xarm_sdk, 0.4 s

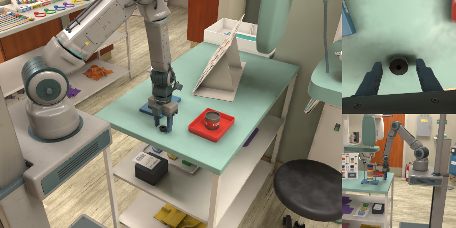R 426 -153 25, 0 0 -100, -10 -99 0, 52. Base. Camera -455 -750 820, 69 44 -57, 54 -84 0
arm.set_servo_cartesian([425.9, -153.3, 24.7, -179.8, -0.2, -5.9])
arm.set_gripper_position(401)
base.move(0.0, 0.0, 0.0)

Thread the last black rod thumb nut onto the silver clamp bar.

arm.set_servo_cartesian([425.8, -153.4, 14.7, -179.9, -0.3, -6.0])
